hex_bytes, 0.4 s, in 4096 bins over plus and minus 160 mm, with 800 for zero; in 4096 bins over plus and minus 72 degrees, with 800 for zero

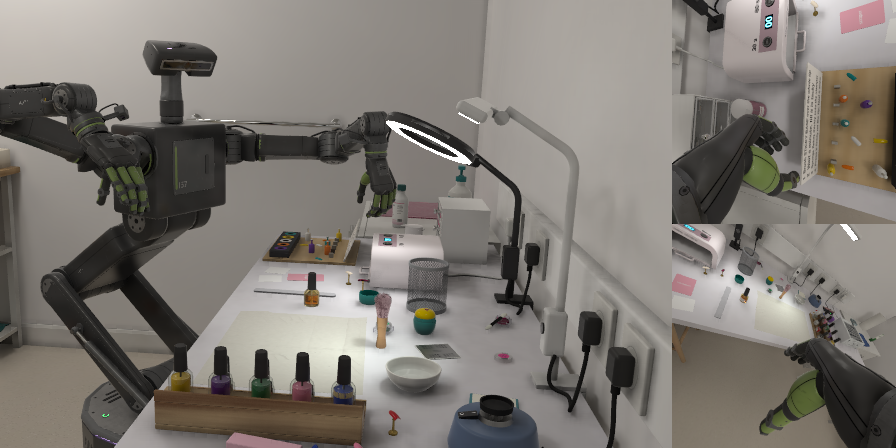R -412 252 1315, 0 100 0, 86 0 -51, 96, tips 15 -12 123, 21 106 124, 4 106 125, -13 107 122, -28 104 102. L 92 335 1813, -27 85 46, -49 -53 69, 41, tips 15 -18 125, 21 -75 125, 4 -74 126, -13 -75 122, -27 -76 109. Base. Camera 455, 1 21 98, 100 -3 0

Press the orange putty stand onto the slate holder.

8008008008008008000008008008008008008008008008008008008008008008008008008008008008009FB8018038017FF8098018007F67FF800800800800800800800800800
